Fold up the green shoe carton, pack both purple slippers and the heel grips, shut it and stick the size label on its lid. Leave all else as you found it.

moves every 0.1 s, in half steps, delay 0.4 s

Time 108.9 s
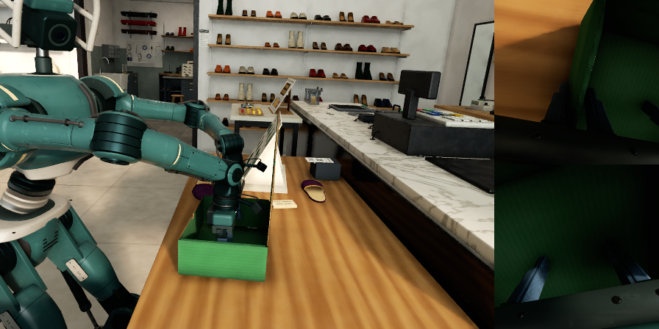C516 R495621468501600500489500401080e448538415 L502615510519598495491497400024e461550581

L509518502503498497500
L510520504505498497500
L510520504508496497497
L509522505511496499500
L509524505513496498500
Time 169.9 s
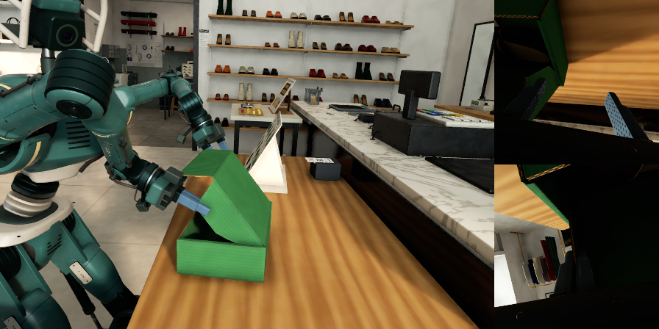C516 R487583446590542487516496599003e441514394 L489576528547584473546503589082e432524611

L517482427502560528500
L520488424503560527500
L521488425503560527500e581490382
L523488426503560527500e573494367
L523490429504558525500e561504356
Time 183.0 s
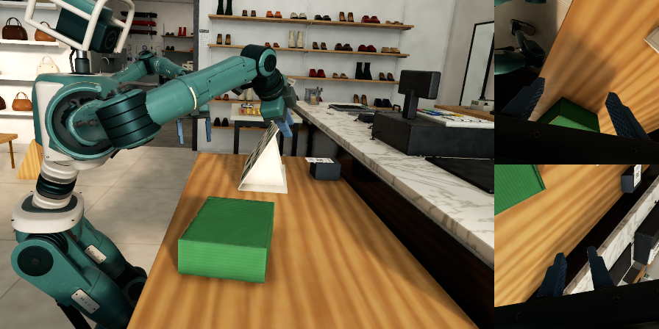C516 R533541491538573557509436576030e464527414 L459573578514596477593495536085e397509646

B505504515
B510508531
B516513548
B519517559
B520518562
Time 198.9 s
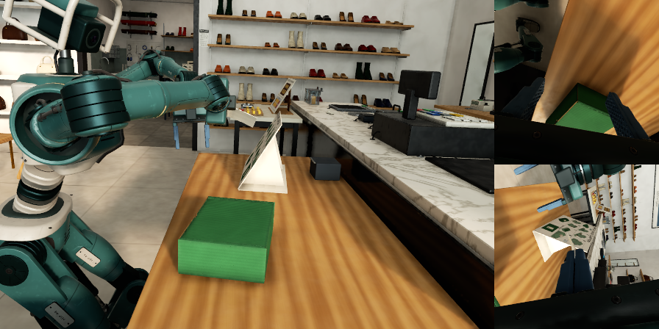C516 R488533510505527596501404527000e446521393 L461573550510596476598495520085e414509625

B489473438
B490475442
B492480454
B495487468
B498495486
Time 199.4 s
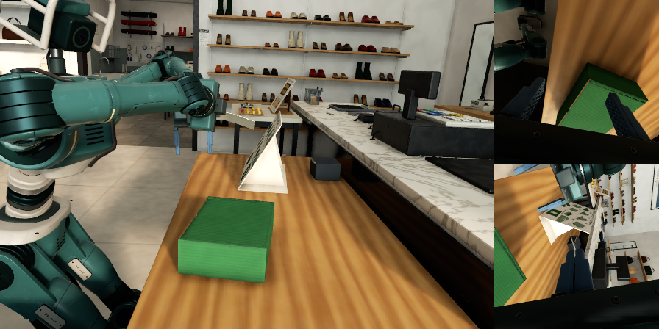C516 R484533479522527594506404527000e422521371 L465573523505596474600495502085e432509605

hold
hold
hold
R500500497
hold
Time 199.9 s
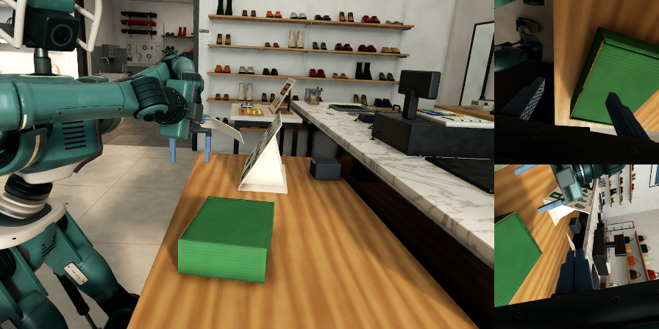C516 R479533462531527591509404526000e407521360 L465573507503596474600495492085e441509592

hold
R501546501 L528500472501472501497
R503592503 L558500442502444504500
R506608500500498500500 L568500430503434505497
R504604501 L566498433503434505500e534468407
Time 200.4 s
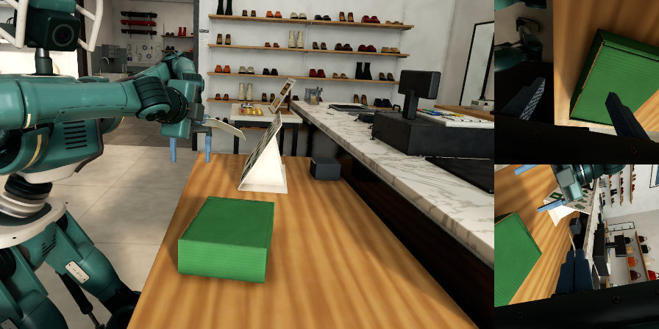C516 R480533462531527591509404526000e407521361 L465573507503596474600495492085e441509593

R503604503 L563498436502436504497e529472402
R504604501 L564498434502436504500e524480401
R504604501500498500500 L564498434502434504497
R503598503 L564500434502434504500
R501560501499500501500 L563500433502434504497
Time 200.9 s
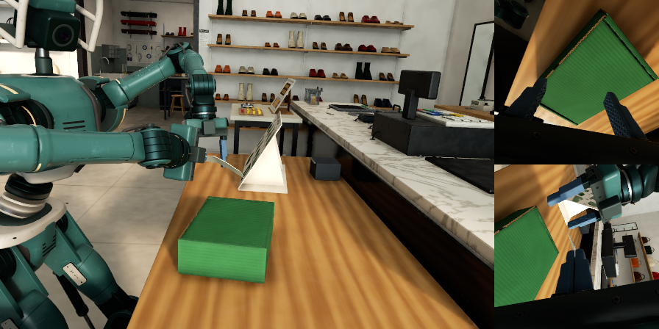C516 R481561463530527591508404526000e411534360 L482573490511598481587499549077e451501569

R501518501 L561500434502436504500
R500500500 L562498437502436504497
L558498442502440504500
L536500463501462501497
hold
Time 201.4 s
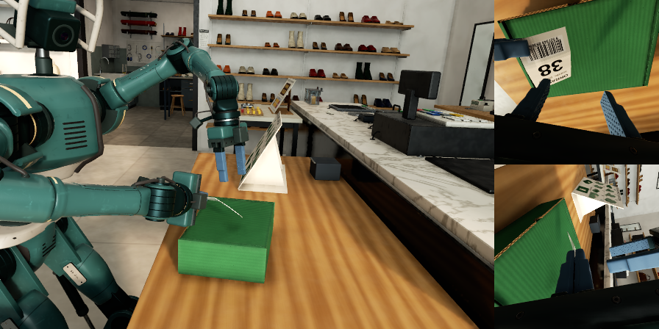C516 R482581463530528591509404526000e414545361 L500573471514599493542501591071e456502539

L501498501499498499497
hold
L500500500500502500497
hold
L500500500500500500497
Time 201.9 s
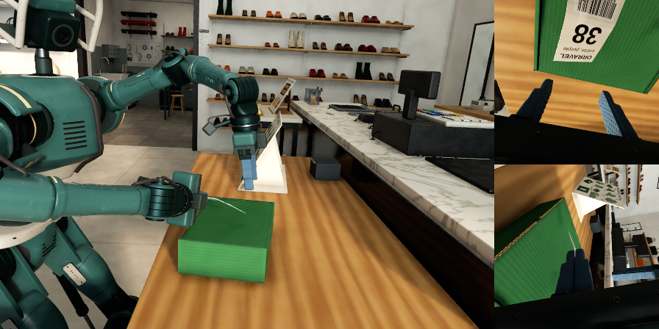C516 R482581463530528591509404527000e414545361 L508573463514599498513500599062e457509524

L500500500
L500500500500500500497
hold
L500500500500500500497
hold
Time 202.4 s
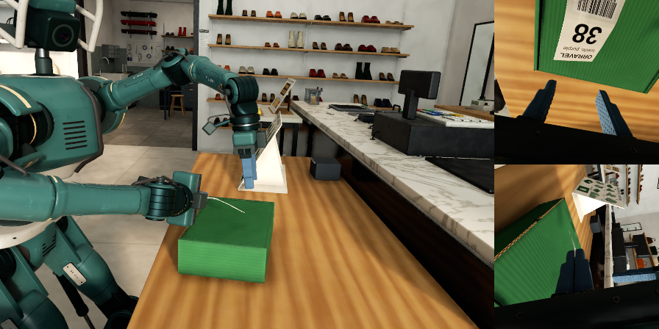C516 R482581463530528591509404526000e414545361 L507573463514599498514500599056e457509524

L500500500500500500497
hold
L500500500500500500497
hold
L500500500500500500497
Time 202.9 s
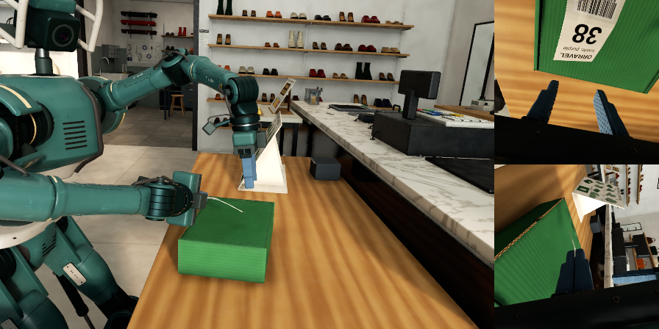C516 R482581463530528591509404526000e414545361 L508573463514599498514500599047e457509524

hold
L500500500500500500497
hold
L500500500500500500497
hold
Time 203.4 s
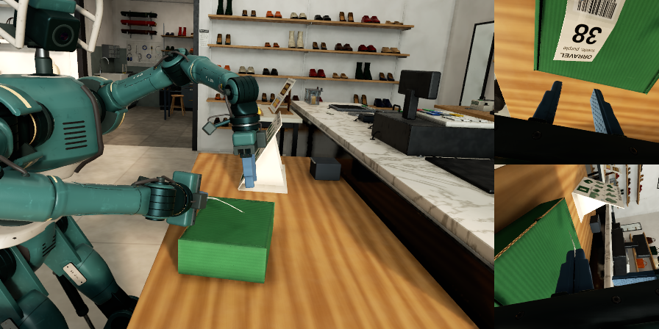C516 R482581463530528591509404526000e414545361 L508573463514599498514500599041e457509524

R500504500 L500502500500500500497
R509528492507498498500 L499518499
R523556483515498495500 L496538499
R520560483514500496500 L494548497
R507546493 L494548497
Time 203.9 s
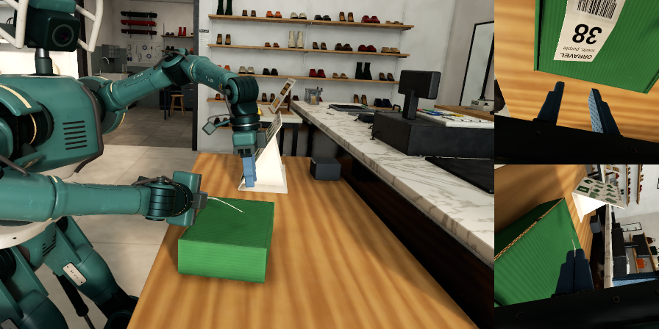C516 R482581463530528591509404526000e414545361 L508573463514599498514500599032e457509524

R500532500 L493548499
R500530500 L494550497500500500497
R500520500 L497562497500500500497e511532499
L499574499e514542499
L500562500
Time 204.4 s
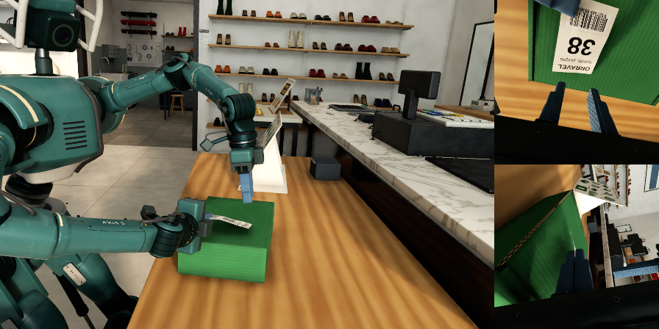C516 R485594460529519594506402518000e414558363 L506585462514599498514500599032e458513524

L500540500
L500520500
R500500500
hold
hold
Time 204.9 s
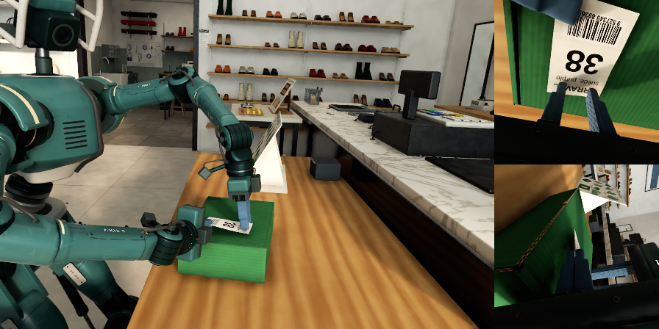C516 R485597460530519594506402518000e414560364 L505601462513599498514500599029e461521523

L500506500
R500500500500500500510 L500508500
R500500500500500500509
hold
hold
hold
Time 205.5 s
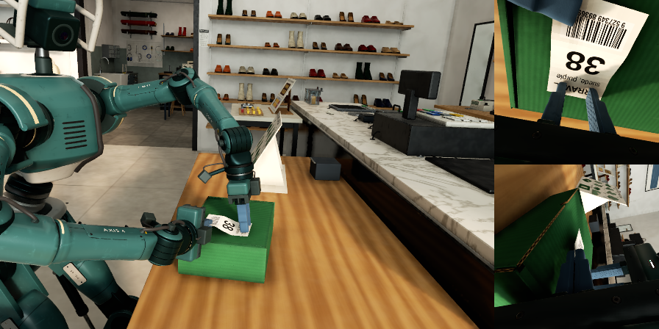C516 R485597460530519593506402518000e414560364 L505601462514599498514500599028e461522524

hold
R499502499
R485502502
R469502505
R465500503
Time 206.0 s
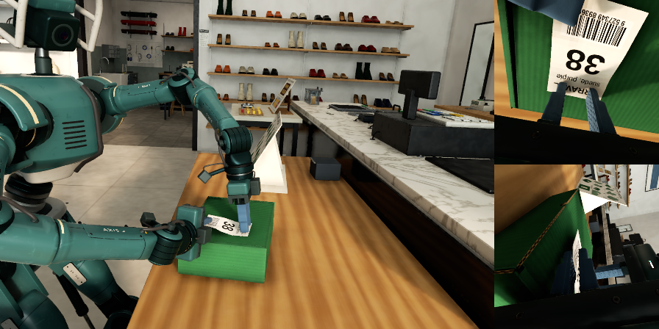C516 R485596461530519594506402518008e414560364 L505601462514599498514500599028e461522524

R465500503
R479502503
hold
R500500500
hold
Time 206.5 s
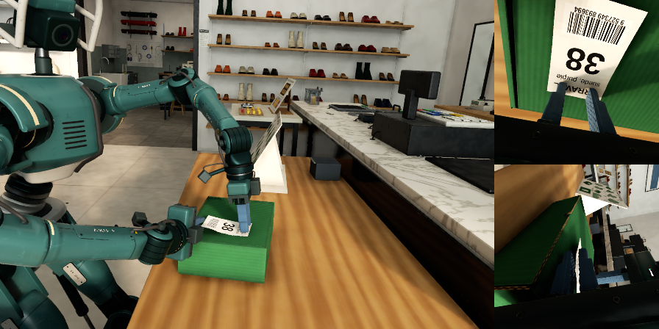C516 R479597461530519593506402518008e410560361 L505601462514599498514500599028e461522524

R500494497e501490499 L497504500
R494462476e484466485 L480488498
R486428453500500500540 L460472497
R478420437500500500540 L457478500
R478424429500500500540 L462502504
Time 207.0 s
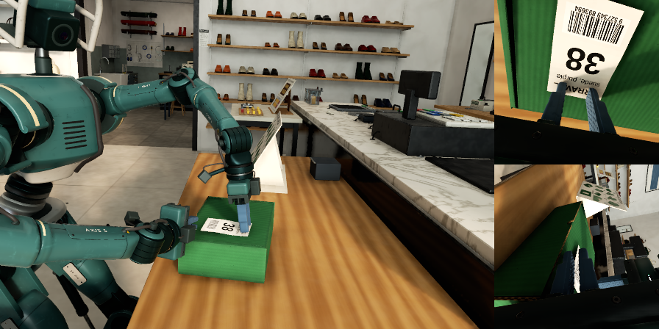C516 R477596461530519593506402518008e409559361 L505601462514599498514500599028e461521524

R479430425500498500540 L479524503
R480436429500498500540 L494530500
R488460457501500499540 L500522500
R495488488 L497508500
R501502499501500501500 L482488502
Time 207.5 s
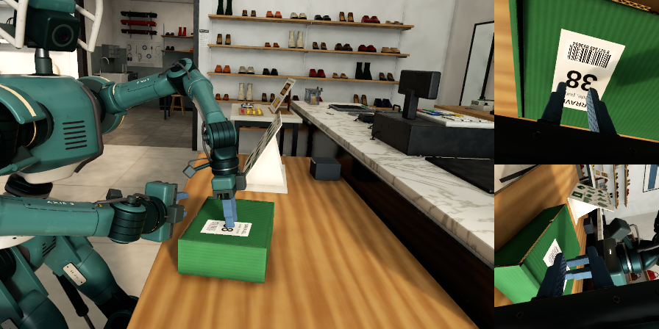C516 R471576444530520593506402519040e392546354 L496600462514599498513500599029e460516526

L465470503
L462476504
L463504505
L479526503
L494530500
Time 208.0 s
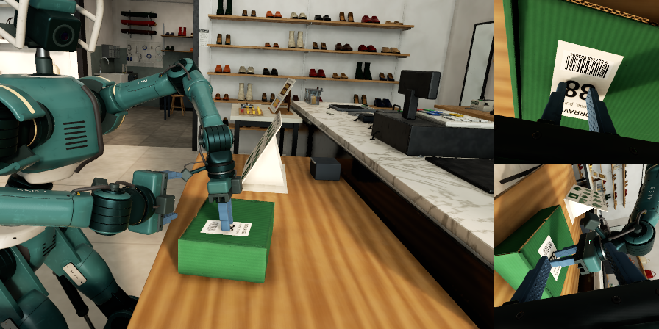C516 R469571438530519594506402518080e387544353 L492599462514599498514500599029e459513527

L499520499
L500510500
hold
hold
hold
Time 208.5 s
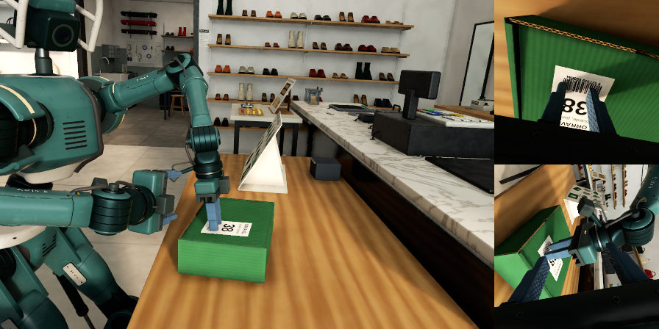C516 R469571438530519594506402518080e387544353 L487602463514599498513500599028e459512527

R501500501 L502464504500500500540
L505420512500500500540
L510400531500498500540
L512406546500500500537
L517408553
L519408554e479458554
L517408556e476462548
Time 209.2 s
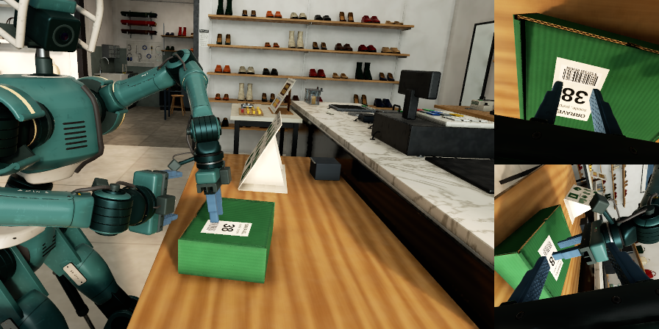C516 R469571438530519594506402518080e387544353 L488590465514599498513500599047e457505533

L516414552
L510450531
hold
hold
hold
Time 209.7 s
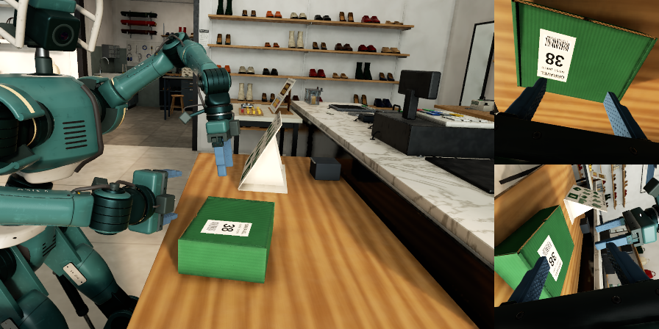C516 R469571438530519594506402518080e387544353 L493565480514599498514500599080e451494548

L500500500
hold
hold
hold
L499500501
hold
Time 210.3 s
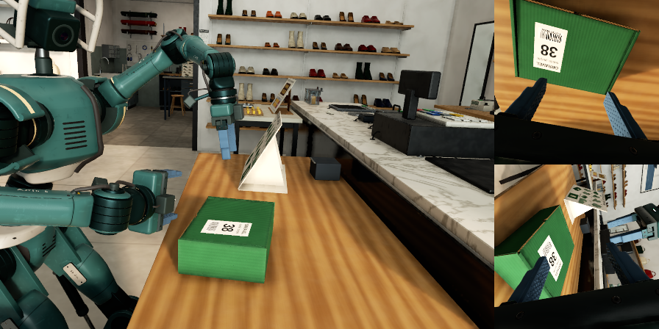C516 R469571438530519594506402518080e387544353 L493561482514599498514500599080e451494549

hold
hold
hold
hold
hold
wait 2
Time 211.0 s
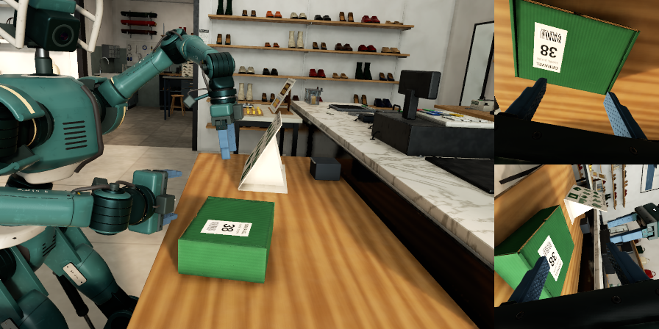C516 R469571438530519594506402518080e387544353 L493561483514599498514500599080e451494549

hold
hold
hold
hold
hold
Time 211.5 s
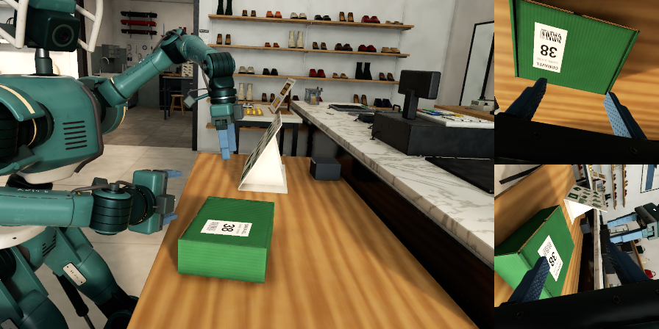C516 R469571438530519594506402518080e387544353 L493561483514599498514500599080e451494549

done
